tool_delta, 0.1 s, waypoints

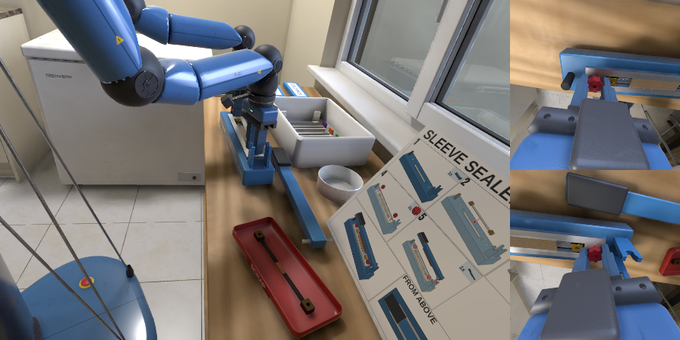R 44 391 715, 0 100 0, 53 0 -85, 26. L -17 390 951, 0 100 0, 16 0 -99, 26. Base. Camera 1255, 6 54 84, 99 -11 0

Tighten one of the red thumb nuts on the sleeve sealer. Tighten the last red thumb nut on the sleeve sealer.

R500500500500501555474 L499500501500500555474 B500500500
